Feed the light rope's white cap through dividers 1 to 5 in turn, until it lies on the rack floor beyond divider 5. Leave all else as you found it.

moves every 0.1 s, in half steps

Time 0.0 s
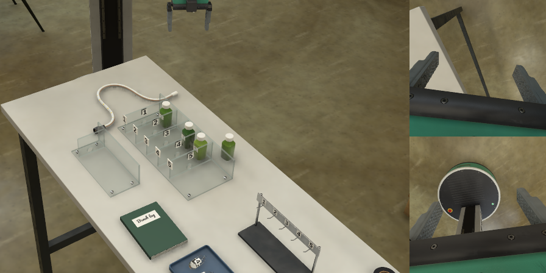C539 R396747722500600500401500484110e306714715 L494762704500600501599499515110e566720762

R499498502 L499498502
B501503497
B504511487
B508521474
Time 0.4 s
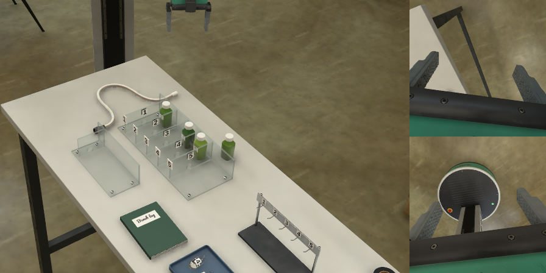C539 R396747722500600500401500487110e307714716 L493762702501600500599499513110e567720760

B511532462
B515542451
B519550441
B523556432
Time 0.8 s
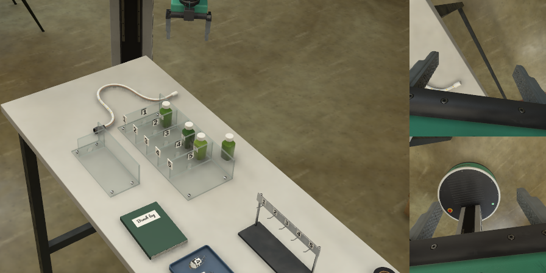C539 R400747722500600500400500502110e310714728 L493762688501600500600499498110e573720737

B524560427
B526563424
B526565422
B526563423
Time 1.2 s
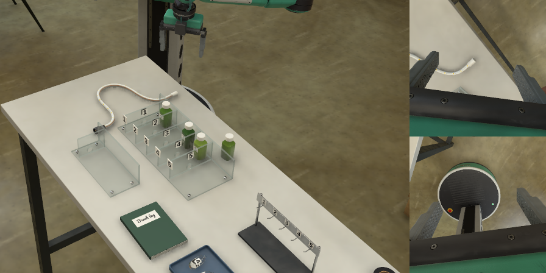C539 R405747721500600500403500524110e318714746 L488762667501600500597499476110e577720698

B525561425
B522556433
B519550441
B516542449
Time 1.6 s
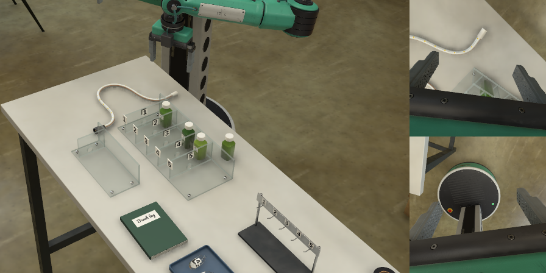C539 R409747719500600500408500540110e329714761 L482763652501600500592500460110e573720662

B512532461
R497500505 B508522474
B504511486
hold
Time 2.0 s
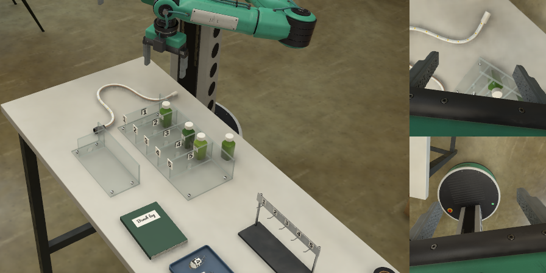C539 R410747718500600500412500547110e334714767 L477763645501600500588500452110e569720647

hold
hold
hold
L504520505500510500460
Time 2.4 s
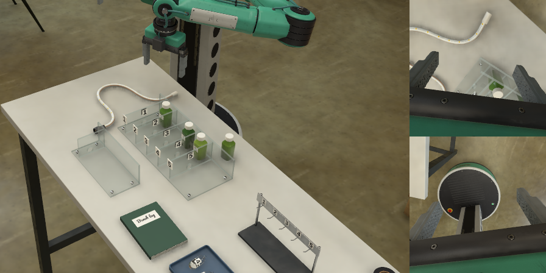C539 R410747718500600500412500547110e334714767 L477763645501600500587499452110e569720647

L509542512500522500460
L511558516499532502460
L513564517499536502460
L511562516500534500467
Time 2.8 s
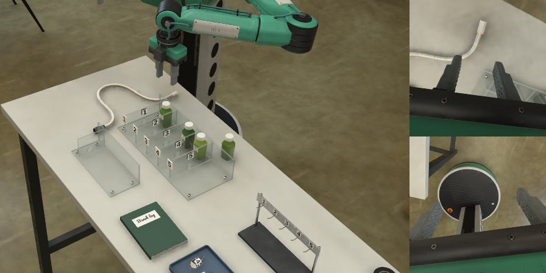C539 R410747718500600500412500547110e334714767 L479775648500600500574500433037e572726648

L509552515500528500500
L507538511499522502500
L506528509499516502500
L503514507500508500500
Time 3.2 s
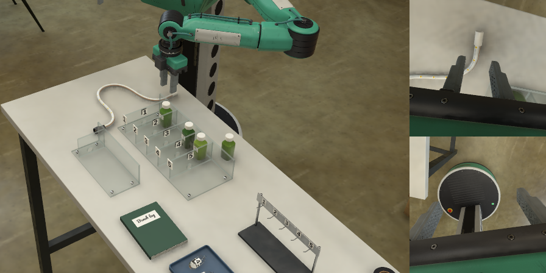C539 R410747718500600500412500547110e334714767 L480783650500600500564500423036e574730649

hold
hold
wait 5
L501496503
hold
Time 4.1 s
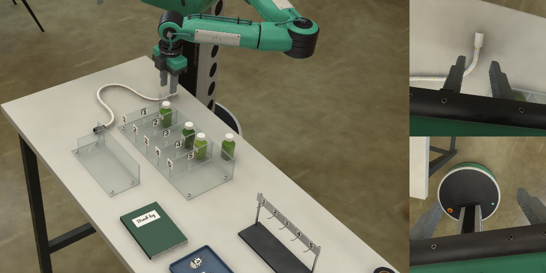C539 R410747718500600500412500547110e334714767 L480783650500600500563500423036e574730649

hold
hold
L488518493500516500490
L478536486500530500500e473508491
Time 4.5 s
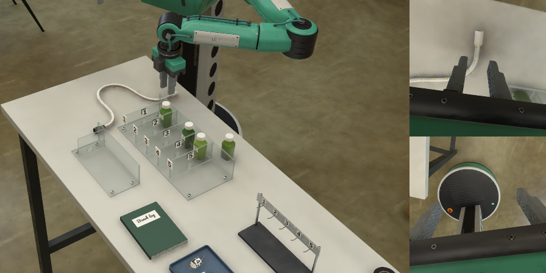C539 R410747719500600500412500547110e334714767 L479786649500600500558500418026e573731649

L478542489500526500500
L487534494
L496522500
L499512502
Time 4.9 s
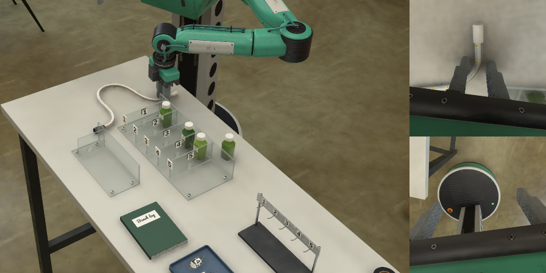C539 R410747718500600500412500547110e334714767 L476792648500600500551500414026e570733648

L501504503
hold
hold
L502498501500502500474
hold
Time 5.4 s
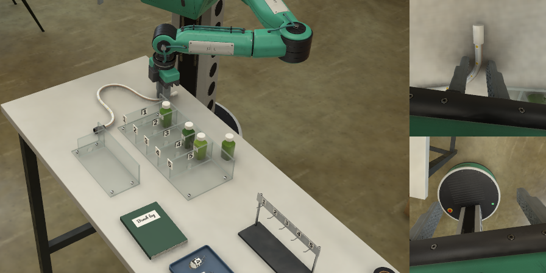C539 R410747718500600500412500547110e334714767 L476793648500600500550500414022e570733648

hold
hold
hold
hold
L495498501498506499500
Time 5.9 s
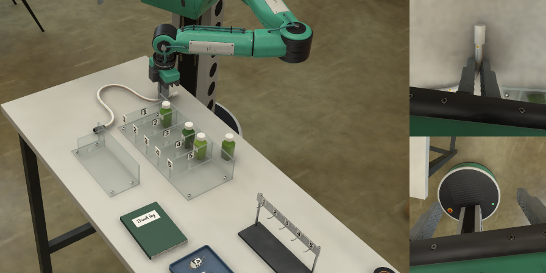C539 R410747718500600500412500547110e334714767 L476793648500600500550500413009e570733648

L489496498498514499500
L483492497500522500500
L480490495499528502500
L476490493499534502500
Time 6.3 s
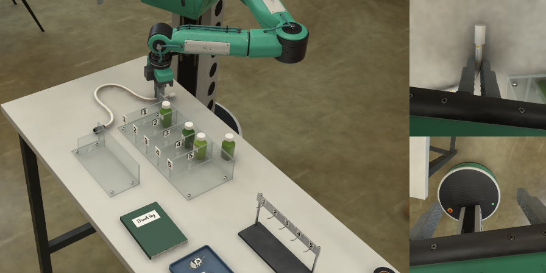C539 R410747718500600500412500547110e334714767 L473792647500600500534500406009e567733647

L472492492500536500500
L470492491500536500500
L471494489499536502500
L476494490499536502500
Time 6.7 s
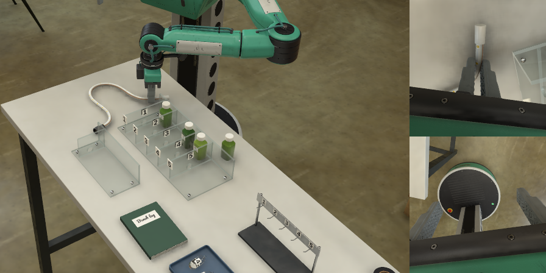C539 R410747718500600500412500547110e334714767 L467791644500600500508500400009e561733645

L479496492500534500500
L478496494498536499500e474490493
L476496493498536499500e471492494
L476496490499536502500e473496495
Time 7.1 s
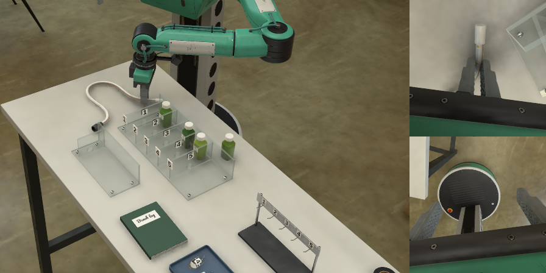C539 R410747718500600500412500547110e334714767 L462790642500600500482500402009e556732644

L477498491500536500500
L480500490500536500500
L480498490499536502500
L481498489499534502500
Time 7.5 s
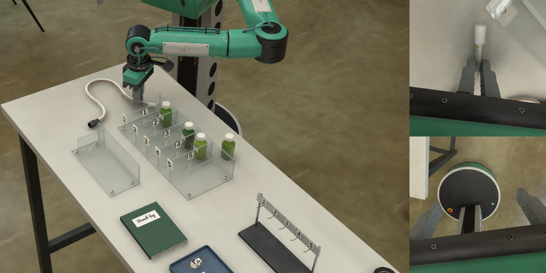C539 R410747718500600500412500547110e334714767 L457790640499600500458500409009e552732643

L484498488500536500500
L484498483500536500500
L486498477499536502500
L490496470497536501500
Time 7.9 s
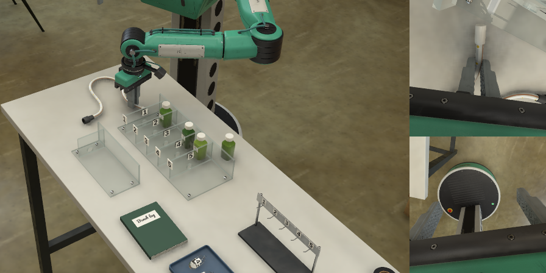C539 R410747718500600500412500547110e334714767 L454790635499600500436500424009e548732643

L496498465498534499500
L500498469500530500500
L503498476500524500500
L503498483499516502500
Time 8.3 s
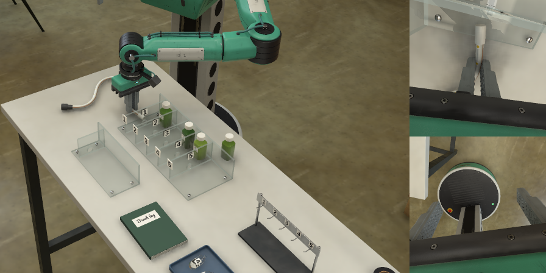C539 R410747718500600500412500547110e334714767 L454790629500600500422500438009e547732642

L502498489499510502500
L501498494500506500500
hold
hold
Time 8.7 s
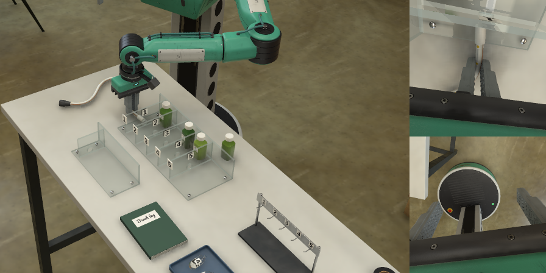C539 R410747718500600500412500547110e334714767 L454790628500600500419500441009e547732642

hold
L503496502498502499500
L503496502498508499500
L504496500498512499500e500494500
L505500499500514500500
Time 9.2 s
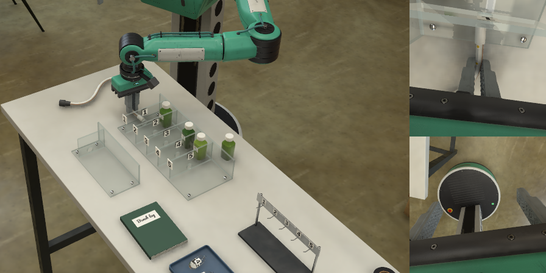C539 R410747718500600500412500547110e334714767 L454790628500600500417500445009e547731642

L507500497499510502500
L508500495
L507498493500502500500
L507498493
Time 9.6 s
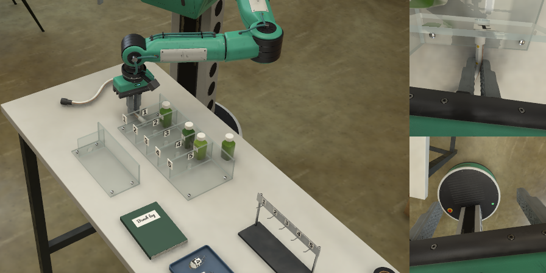C539 R410747718500600500412500547110e334714767 L456790626500600499414499449009e548731643

L507498493
L509498494
L508498495
hold
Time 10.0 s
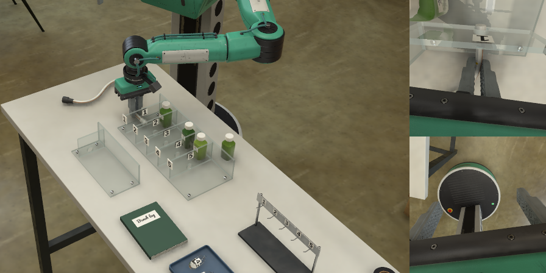C539 R410747718500600500412500547110e334714767 L457790625500600500414500449009e549731643

hold
hold
L512498488500494500500
L520498475500488500500
L526498469500486500500
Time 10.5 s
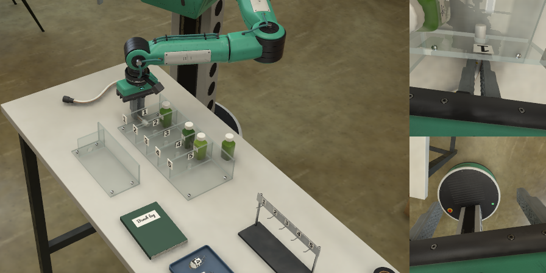C539 R410747718500600500412500547110e334714767 L458790623500600500415500447009e551732643

L524498472500488500500
L515496483500492500500
L506498494500496500535
hold
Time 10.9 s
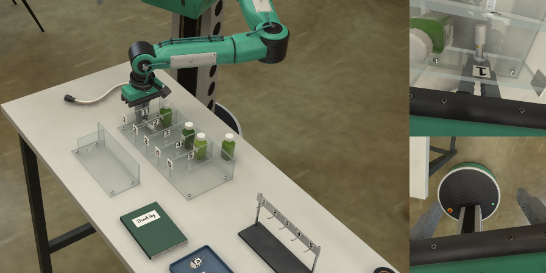C539 R410747718500600500412500547110e334714767 L462790618500600500420500440009e552732643

L501498503
hold
hold
hold
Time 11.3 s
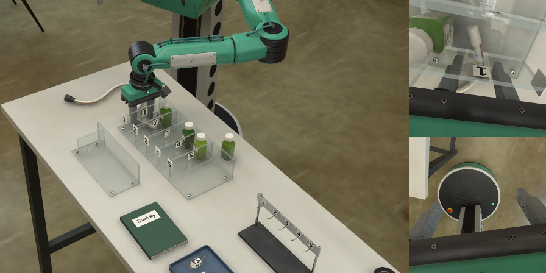C539 R410747718500600500412500547110e334714767 L462790618500600500420500440044e553732643

L501462503e498478499
L500426504499500502488
L500412504
L505430503
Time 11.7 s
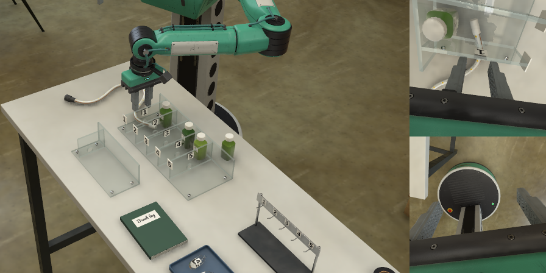C539 R410747719500600500412500547110e334714767 L462777618499600499420499440032e553726643

L514454492501500498500
L524474480
L527496474502500497500
L527512474503500495500
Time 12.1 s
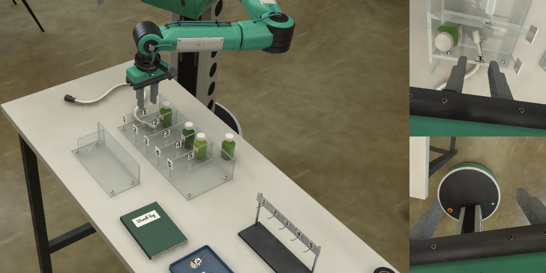C539 R410747718500600500412500547110e334714767 L466772615500600500420501440032e555724644

L516542486503500495500
L507566497e497524498
L501570505
L501558505
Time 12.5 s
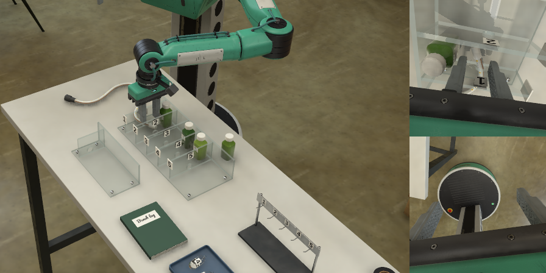C539 R410747718500600500412500547110e334714767 L468786613503600502420503440032e555728644

L501540505
L501526503
L502512501
hold
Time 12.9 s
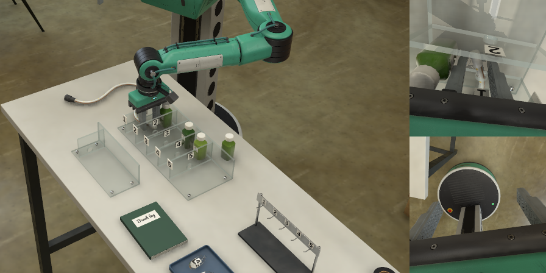C539 R410747718500600500412500547110e334714767 L468791613503600502420503440032e555731644

L501498503
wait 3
L498498499499500502500
L495498497498500503500
L491498495497500505500
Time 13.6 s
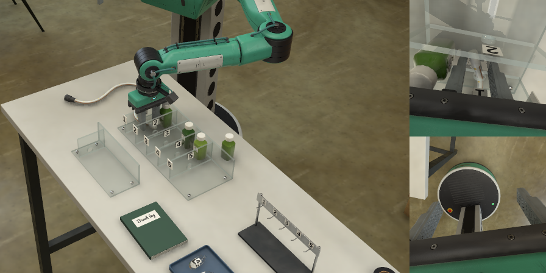C539 R410747718500600500412500547110e334714767 L467791613502600501420502440032e555731644

hold
hold
L499498502500502500468
hold
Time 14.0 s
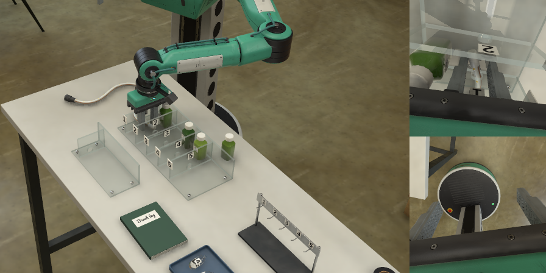C539 R410747718500600500412500547110e334714767 L466791612500600500419500441018e555732644

hold
hold
hold
L504496498
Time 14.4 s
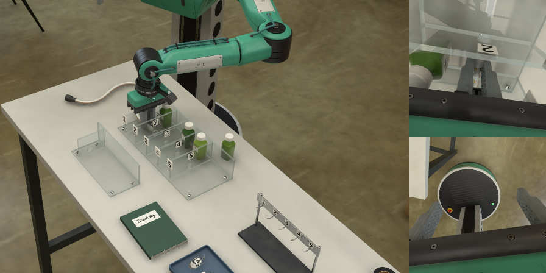C539 R410747718500600500412500547110e334714767 L466791612500600500419500441012e555732644

L506496494
L505496491
L506498490
L508498491
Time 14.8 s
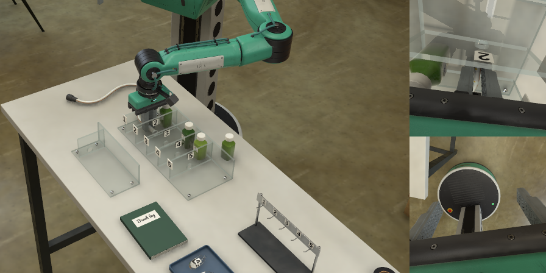C539 R410747718500600500412500547110e334714767 L467791610500600500419500441012e555732644

L509498494
L509498494
L507498493
L508496491
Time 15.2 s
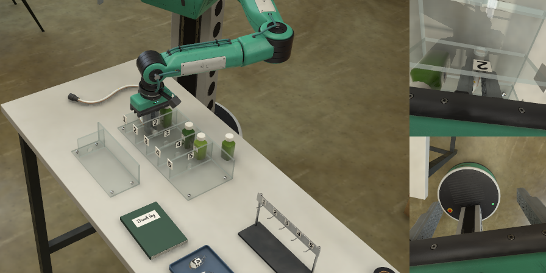C539 R410747718500600500412500547110e334714767 L469791608500600500419500441012e556732644

L508496491
L507498493
L504498498
hold
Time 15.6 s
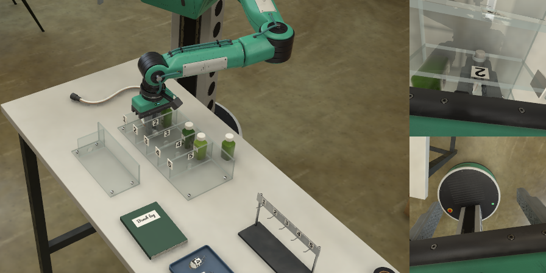C539 R410747718500600500412500547110e334714767 L470790606500600500419500441012e556732644

hold
L502498501499500502516
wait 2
L501498503
hold
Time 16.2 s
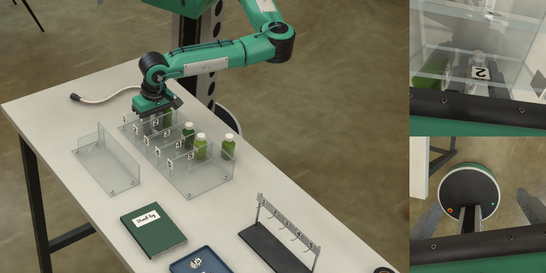C539 R410747718500600500412500547110e334714767 L470790606499600500419500441028e557732644

L492500514
L480502530e483500497
L477502533e482496496
L486500522
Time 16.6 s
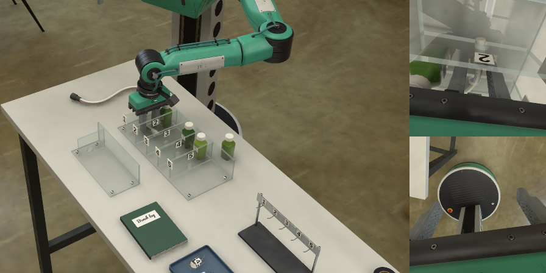C539 R410747718500600500412500547110e334713767 L467791611500600500419500441028e555731644

L494500510500498500500
hold
hold
L501498503500500500472
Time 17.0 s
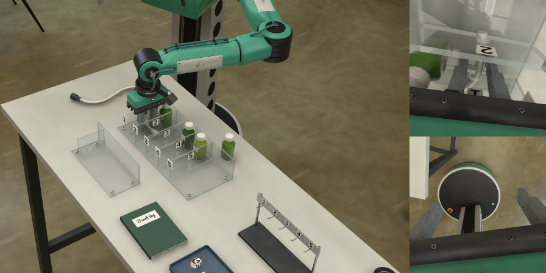C539 R410747718500600500412500547110e334714767 L466791612500600500420500440028e555731644

hold
hold
hold
hold
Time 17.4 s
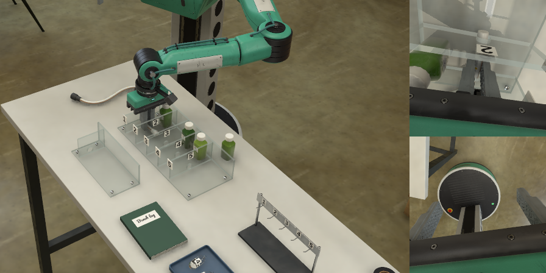C539 R410747718500600500412500547110e334714767 L466791612500600500420500440009e555731644

L511498490
L526496469498502499500
L529496468
L518498483500500500519
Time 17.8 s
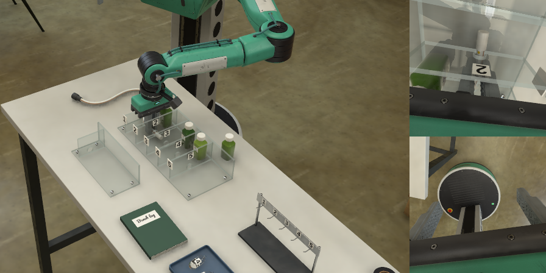C539 R410747718500600500412500547110e334714767 L470791607500600500420500441010e556731644

hold
hold
hold
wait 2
L493498512
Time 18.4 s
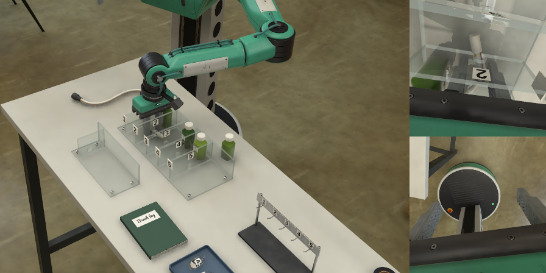C539 R410747718500600500412500547110e334714767 L470791606500600500420500440028e557731644

L485498521
L488498520
L493498512
hold
